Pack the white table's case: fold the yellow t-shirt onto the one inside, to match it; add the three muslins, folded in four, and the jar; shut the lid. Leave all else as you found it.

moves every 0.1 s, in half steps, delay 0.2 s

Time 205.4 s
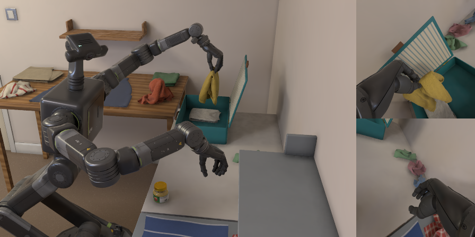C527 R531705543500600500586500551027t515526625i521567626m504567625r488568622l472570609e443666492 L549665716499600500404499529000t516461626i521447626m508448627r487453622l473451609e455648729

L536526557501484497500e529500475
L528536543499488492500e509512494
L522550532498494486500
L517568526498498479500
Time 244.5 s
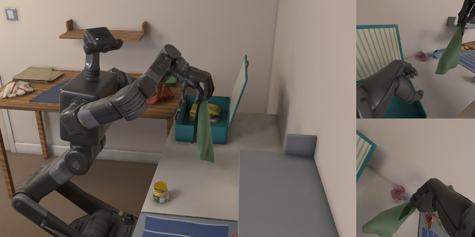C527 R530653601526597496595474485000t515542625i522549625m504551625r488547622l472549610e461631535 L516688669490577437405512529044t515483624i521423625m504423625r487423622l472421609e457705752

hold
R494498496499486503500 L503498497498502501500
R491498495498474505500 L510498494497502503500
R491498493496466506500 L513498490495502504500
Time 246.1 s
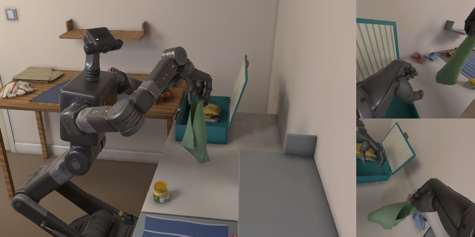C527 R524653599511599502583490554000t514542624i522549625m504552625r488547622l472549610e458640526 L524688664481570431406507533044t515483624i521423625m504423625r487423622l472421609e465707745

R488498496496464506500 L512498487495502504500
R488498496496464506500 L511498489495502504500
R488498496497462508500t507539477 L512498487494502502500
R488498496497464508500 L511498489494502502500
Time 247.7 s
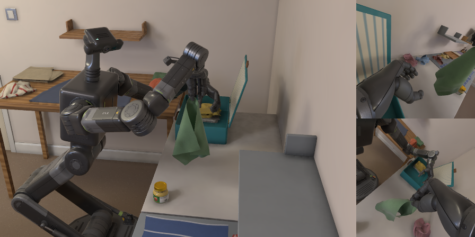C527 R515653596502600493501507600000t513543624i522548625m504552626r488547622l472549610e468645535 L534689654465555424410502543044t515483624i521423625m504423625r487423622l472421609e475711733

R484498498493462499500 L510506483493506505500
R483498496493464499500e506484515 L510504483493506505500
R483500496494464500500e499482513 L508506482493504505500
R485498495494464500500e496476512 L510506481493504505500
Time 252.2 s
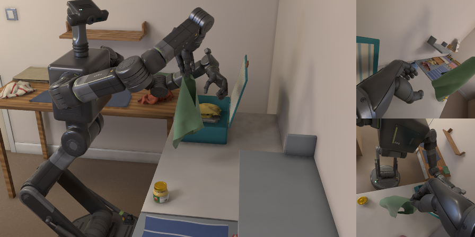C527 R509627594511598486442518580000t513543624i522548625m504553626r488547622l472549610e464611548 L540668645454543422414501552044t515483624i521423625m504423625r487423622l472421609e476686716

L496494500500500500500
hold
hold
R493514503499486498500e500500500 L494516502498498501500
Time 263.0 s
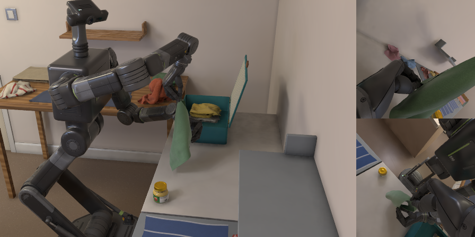C527 R502656602533594502406533495000t513543624i522548625m504553626r488547622l472549610e464611547 L516702609484514402401499516000t515459625i521449626m503455625r487453622l472451609e436719701

R504498494502536506500 L503492507
R504498494502536506500e495498493 L503490507504500499500
R506498493501538504500 L504490509504500499500
R504496494501538504500 L504490509506500498500
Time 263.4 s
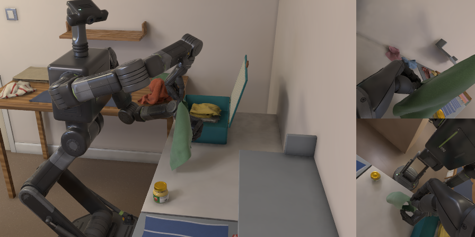C527 R503656601529596496406529518000t513543624i522548625m504553626r488547622l472549610e464612546 L517701611484518403401500516000t515459625i521449626m503455625r487453622l472451609e438719702

R505498496501536504500 L504490509506500500500
R506498493502536506500 L504488509
R506498493504538505500 L504488509504500499500
R506498493504538505500e493498488 L504490509504500499500
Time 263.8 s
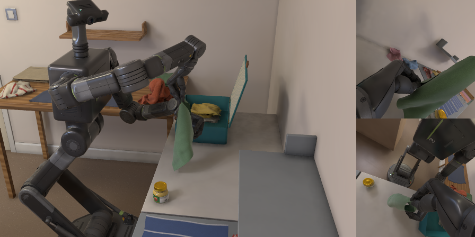C527 R504656599524596490413526542000t513543624i522548625m504553626r488547622l472549610e463612544 L518700613485521403401500516000t515459625i521449626m503455625r487453622l472451609e440718703

R506498493501536504500 L503488507506500498500
R506498493501536504500 L504488509506500500500
R506498493504536505500 L502488510506498500500
R508498493506536504500 L504488509506498498500
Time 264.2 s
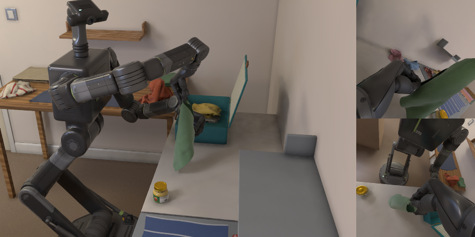C527 R506656598518597486425523563000t514543624i522548625m504553626r488547622l472549610e462612542 L519698614485524404401500516000t515459625i521449626m503455625r487453622l472451609e441717705

R507498491508536503500 L504486509509498496500
R509498490508536503500e487500479 L504484509510498498500
R509500490508536503500 L504484511512496497500
R509500490509536501500 L504484511509498496500
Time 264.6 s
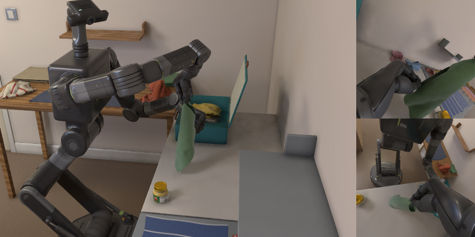C527 R508656596512598486443518580000t514543624i522549625m504553626r488547622l472549610e460613538 L520696616486528405401501515000t515459625i521449626m503455625r487453622l472451609e443716706

R507502491509536501500 L504484511509498496500
R509502490510536503500 L504484509510498498500
R510502492508536503500 L502482510512496497500
R509502490508536503500e482502477 L503484512512498497500
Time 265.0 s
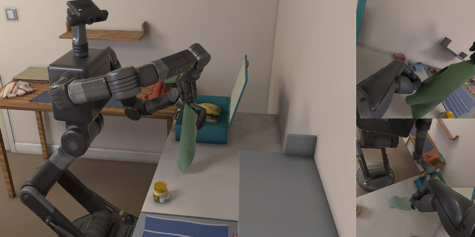C527 R509657594507599489464512592000t514544624i522549625m504552626r488547622l472549610e457614533 L522694618488535407401502513000t515459625i521449626m503455625r487453622l472451609e446715707

R507502491509536501500e479498476 L503482512511498496500
R507502491509536501500 L502482510509498496500
R507502491510536503500 L501482508509496496500
R506502493507530501500 L500486506508498499500
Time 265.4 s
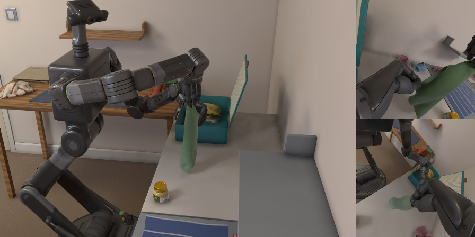C527 R511658592503600494487506599000t514544624i522549625m504552626r488547622l472549610e454615529 L523691620491543410401503511000t515459625i521448626m503455625r487453622l472451609e449713708

R505500496504518500500 L500490504
L499496503502500499500
hold
hold
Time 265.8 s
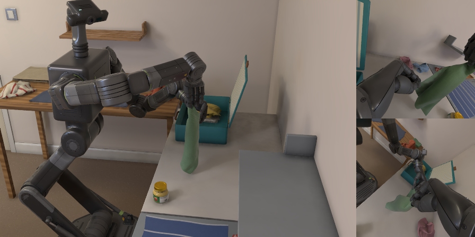C527 R513659591501600498507501600000t514544624i522549625m504552626r488547622l472549610e451615525 L523689622493547412401503510000t515459625i521448626m503455624r487453622l472451609e451712708

hold
R500500496503514501500 L497492503504500499500
R503502492508528503500 L499486507508498499500
R504502490512536502500e475500476 L499482509510498498500
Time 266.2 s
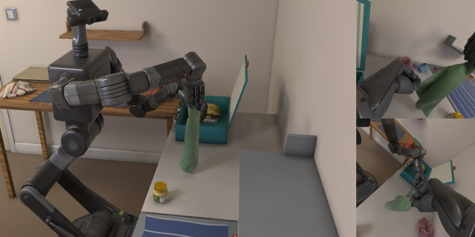C527 R513659591501600499507501600000t514544624i522549625m504552626r488547622l472549610e451615525 L523689622493548412401504510000t515459625i521448626m503455624r487453622l472451609e451712708

R505502491513534501500e473500476 L499484507512498497500
R505502491513534501500 L499484507511498496500
R505504491513534501500 L499484509509498496500
R505502491513536501500 L499482509509498496500
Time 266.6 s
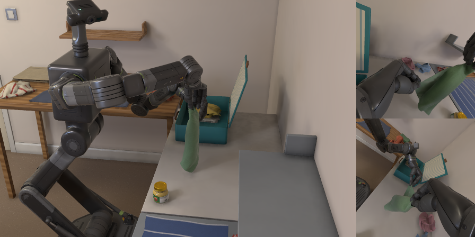C527 R514659590500600505527495596000t514544624i522549625m504552626r488547622l472549610e446615521 L523686623495553415401504509000t515459625i521448626m503455624r487453622l472451609e454710709

R504502490513536501500 L499484509510498498500
R504502490513534501500 L499482507510498498500
R505502491513534499500e474496483 L499484507510500498500
R503504492513536501500e472490485 L499482507511500496500
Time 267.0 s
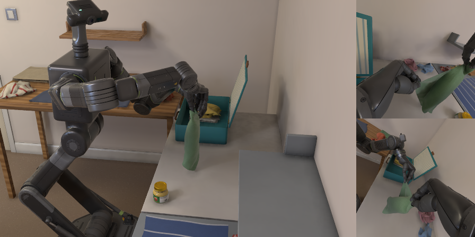C527 R516660588501599514549487586000t514544624i522549625m504552626r488547622l472549610e441617517 L524684625497559419400506508000t515458625i521448626m503455624r487453622l472451609e457708709

R501502493513536501500 L499482507511498496500
R501504493513534501500 L499482507509498496500
R501504493513534499500 L499482507510498498500
R499506492512536502500 L498482505510498498500
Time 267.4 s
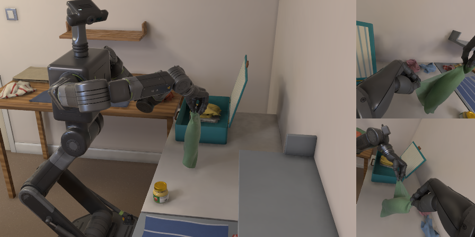C527 R517661586505597523568480571000t514544624i522549625m504552626r488547622l472549610e436616513 L524681626499564423401508508000t515458625i521448626m503455624r487453622l472451609e461705710

R497504493512536502500 L498482505510498498500
R495504493514534503500e479484496 L498482505511498496500
R495504493515532505500e483494494 L500482504511498496500
R495506493516534507500e488496496 L499480503513500495500
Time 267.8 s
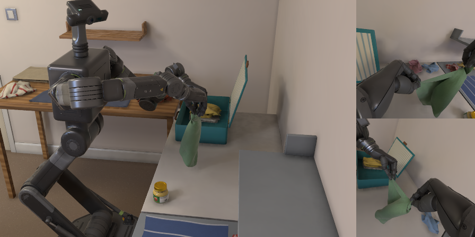C527 R518663585510595529583476551000t514544624i522549625m504552626r488547622l472549610e431612512 L524678627501569428401508507000t515458625i521448626m503455624r487453622l472451609e465703709

R498504494514534507500e487496494 L499480503514500497500
R496504495514534507500e491502495 L497478503513498495500
R496508495515534509500e494514491 L497480503511498496500
R497508493516534508500e496524489 L496480501511498496500
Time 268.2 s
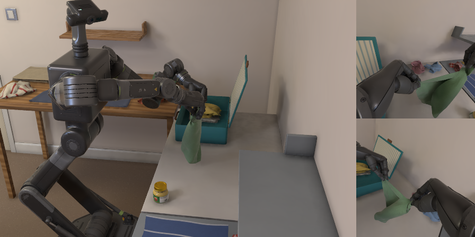C527 R517664583514592536592475529000t514544624i522550625m504552626r488547622l472549610e428611511 L524675628504575434401511507000t515458625i521448626m503455624r487453622l472451609e469699709

R497508493516534507500 L497480503512498497500
R497506493516534507500 L498478501514498497500
R496506495516534507500 L498478501513500495500
R496508495516534507500 L498480501511500496500
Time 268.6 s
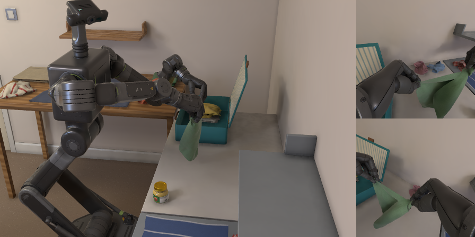C527 R517666582518589541598479505000t514544624i522550625m504552626r488547622l472549610e427615509 L524672628507580440401513506000t515458624i521448626m503455624r487453622l472451609e473695707

R496508495514532507500 L496480501511498496500
R497504499509522505500
R498498501 L496492501504500499500
hold
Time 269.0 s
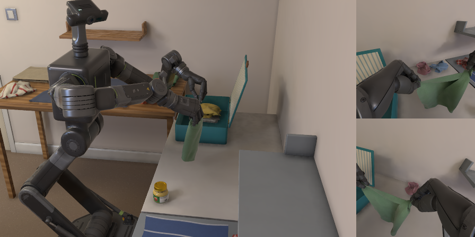C527 R517668581523586546597484481000t514545624i522550626m504552626r488547622l472549610e427618508 L524668628510584447401515507000t515458624i521448626m503455624r487453622l472451609e477690706

hold
L499498503
hold
L499498503
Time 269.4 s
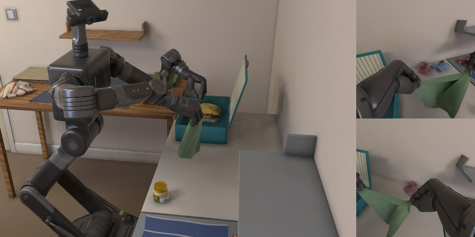C527 R517668581525585546596485477000t514545624i522550626m504552626r488547622l472549610e427618508 L524668628510585449401516507000t515458624i521448626m503455624r487453622l472451609e478689705

R497500503 L500498504
hold
hold
hold
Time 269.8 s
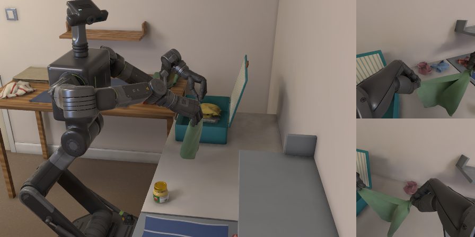C527 R517668581525585546596485477000t514545624i522550626m504552626r488547622l472549610e427618508 L524668628510585449401516507000t515458624i521448626m503455624r487453622l472451609e478689705

hold
hold
hold
hold
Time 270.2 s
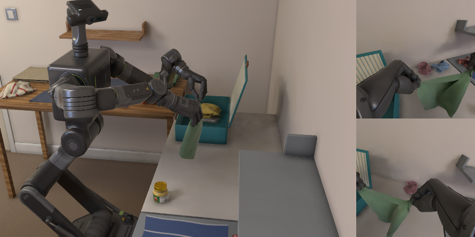C527 R517668581524585546596485477000t514545624i522550626m504552626r488547622l472549610e428619508 L524668628510585449401516507000t515458624i521448626m503455624r487453622l472451609e478689705

hold
hold
R498522505515500500500 L498490501503500501500
R499546509528498500500 L498482501505500502500
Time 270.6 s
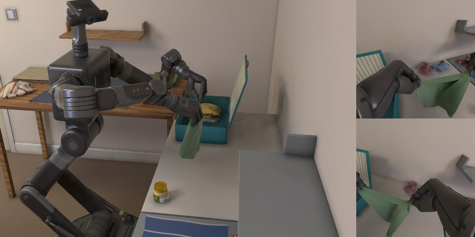C527 R517668581524585546596485477000t514545624i522550626m504552626r488547622l472549610e428619508 L524668628510585449401516507000t515458624i521448626m503455624r487453622l472451609e478689705

R501564513537496500500 L497476499507502501500
R502560516536496498500 L499476496507502501500
R503556523536496498500 L499476496507502501500
R502552527536496498500 L497476497507502501500
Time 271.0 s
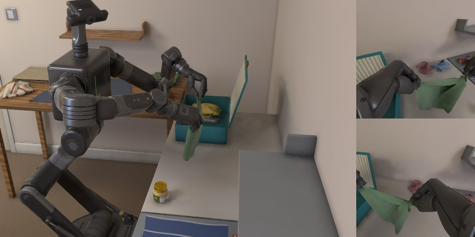C527 R517675583524578558596489476000t514545624i522550626m504552626r488547622l472549610e427626506 L524665628509587451401514507000t515458624i521448626m503455624r487453622l472451609e480687704

R502550532537494500500 L497476497507502501500
R505546533534494499500 L497476497508502503500
R505544539536494498500 L499476496508502503500
R505542545536494498500 L499476496508502503500
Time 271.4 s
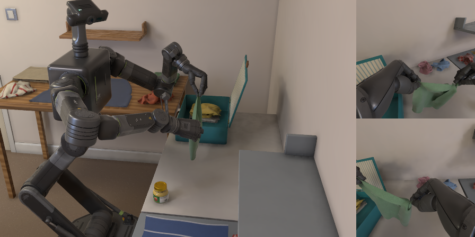C527 R518686588522561576597494477000t514545624i522550626m504552626r488547622l472549610e428640505 L524661627507589455401513509000t515458624i521448626m503455624r487453622l472451609e484682701

R506540553536494498500 L498478494507502501500e516470491
R509538559535494497500 L498476494507502501500e517462495
R510536567535494497500 L498478494510500503500e519458499
R510532567533496497500 L498478494508500503500e516460498
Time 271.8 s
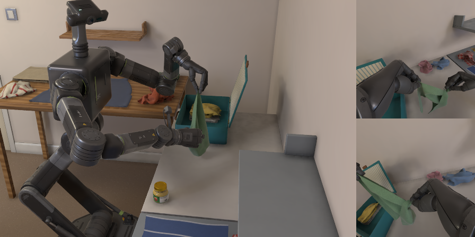C527 R519693597518541589598498481000t514545623i522550626m504553627r488547622l472549610e430659508 L524657626505592460401510511000t515458624i521448626m503455624r487453622l472451609e487676698

R505520545522498500500 Le510474498
hold
R499500503 L496496501
R497500503m501485492
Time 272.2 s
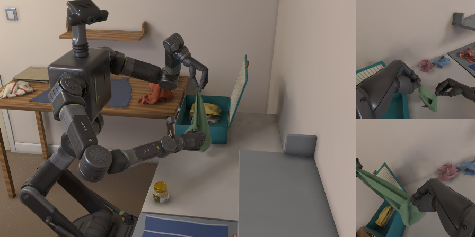C527 R521699609515521597599501484000t514546623i522550625m504553627r488547622l472549610e432678516 L524654625503594465401508512000t515458624i521448626m503455624r487453622l472451609e490669698

hold
L499496503
hold
Rt505533481i496479490m498486492r500502500l500502500
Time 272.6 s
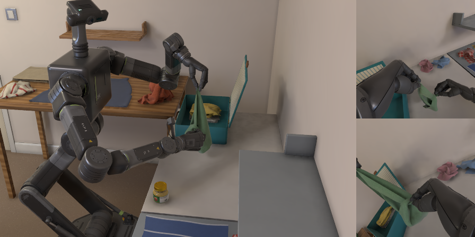C527 R521699609515520597599501484000t514546623i522550625m507554628r488547622l472549610e432679517 L524654625503593465401508512000t515458624i521448626m503455624r487453622l472451609e490669698

Rt503514492i498493496m497498496r499510501l498509501
R498498501t501488500i499514501m498510498r499520500l499519501
Rt501476502i499522500m498516498r500521500l500521500
Rt503473502i499522499m499515498l501513499
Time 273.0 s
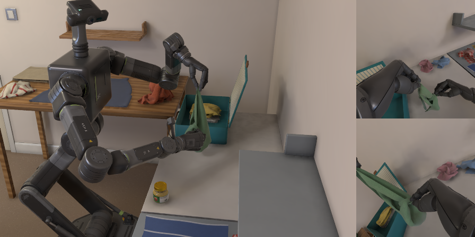C527 R521699609515521597599501484000t514546623i523550626m506555628r487550622l472552610e432679517 L524654625503593465401508512000t515458624i521448626m503455624r487453622l472451609e490669698

Rt501484501i499512499m499509500r501507499l502507499
Rt500495500i499503500m500503500l501504499
hold
Rt500501500i500499500
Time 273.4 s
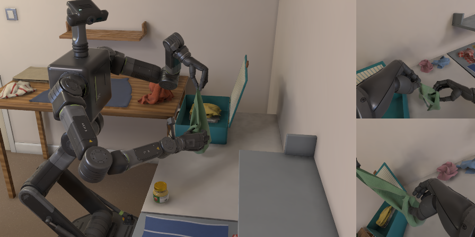C527 R521699609515521597599501484036t515521624i521573625m504572625r487571622l472572610e432679516 L524654625503593464401508512000t515458624i521448626m503455624r487453622l472451609e490669698

hold
hold
hold
R498498501
